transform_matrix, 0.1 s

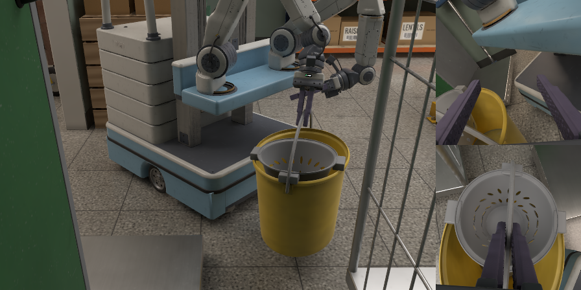R 609 -177 469, 22 -47 -85, -90 -43 0, 8. L 444 35 452, -50 -83 -24, -73 55 -41, 80. Camera 1209 -1100 925, -64 63 -44, 71 71 -1
right matrix: 0.363 -0.905 0.222 0.609 -0.772 -0.426 -0.472 -0.177 0.521 0.000 -0.853 0.469; gripper: 0.008
left matrix: -0.474 -0.725 -0.500 0.444 0.029 0.555 -0.832 0.035 0.880 -0.408 -0.242 0.452; gripper: 0.080

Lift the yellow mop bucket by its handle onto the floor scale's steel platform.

right matrix: 0.353 -0.909 0.223 0.608 -0.772 -0.418 -0.479 -0.188 0.528 -0.004 -0.849 0.488; gripper: 0.000
left matrix: -0.474 -0.725 -0.500 0.444 0.029 0.554 -0.832 0.035 0.880 -0.409 -0.242 0.452
